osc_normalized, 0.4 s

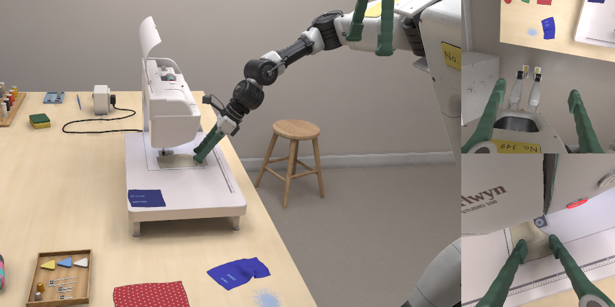R 601 -590 859, 57 -9 -82, -16 -99 0, 44. L 349 -63 1328, 0 0 -100, 0 -100 0, 124. Camera 842 890 1517, -21 -89 -40, -98 20 6

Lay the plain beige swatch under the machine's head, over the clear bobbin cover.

[-0.041, -0.123, 0.000, -0.006, 0.010, -0.027, 0.28, 0.000, 0.000, 0.000, 0.000, 0.000, 0.000, -1.00]
